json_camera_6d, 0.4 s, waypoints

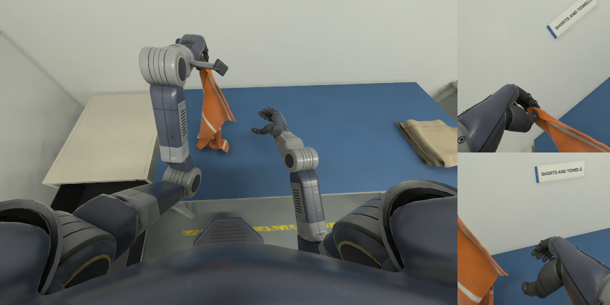R 115 -119 599, -60 -16 78, 45 -88 17, 57, tips 15 11 125, 21 83 125, 4 83 125, -13 84 121, -28 85 109. L -82 -280 496, 6 -3 100, -11 99 4, 0, tips 14 -49 121, 23 -60 127, 4 -57 126, -13 -49 121, -27 -52 109. Base. Head -3 60. Camera 904, 0 -49 -87
{"right": {"position": [0.115, -0.119, 0.599], "rotation": [-0.657, -0.455, -0.601, 0.451, -0.876, 0.171], "gripper": 0.057, "thumb": [0.015, 0.011, 0.125], "index": [0.021, 0.083, 0.125], "middle": [0.004, 0.083, 0.125], "ring": [-0.013, 0.084, 0.121], "little": [-0.028, 0.085, 0.109]}, "left": {"position": [-0.082, -0.280, 0.496], "rotation": [0.992, 0.110, -0.058, -0.108, 0.993, 0.041], "gripper": 0.000, "thumb": [0.014, -0.049, 0.121], "index": [0.023, -0.060, 0.127], "middle": [0.004, -0.057, 0.126], "ring": [-0.013, -0.049, 0.121], "little": [-0.027, -0.052, 0.109]}, "base": [0.000, 0.000, 0.000], "head": [-0.051, 1.051]}

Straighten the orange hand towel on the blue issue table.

{"right": {"position": [0.088, -0.133, 0.604], "rotation": [-0.508, -0.616, -0.602, 0.635, -0.740, 0.223], "gripper": 0.057, "thumb": [0.015, 0.011, 0.125], "index": [0.021, 0.082, 0.125], "middle": [0.004, 0.084, 0.125], "ring": [-0.013, 0.085, 0.121], "little": [-0.028, 0.085, 0.109]}, "left": {"position": [-0.079, -0.292, 0.501], "rotation": [0.992, 0.111, -0.057, -0.108, 0.993, 0.042], "gripper": 0.000, "thumb": [0.020, -0.074, 0.106], "index": [0.019, -0.035, 0.116], "middle": [0.005, -0.045, 0.120], "ring": [-0.013, -0.049, 0.121], "little": [-0.027, -0.052, 0.109]}, "base": [0.000, 0.000, 0.000], "head": [-0.051, 1.051]}
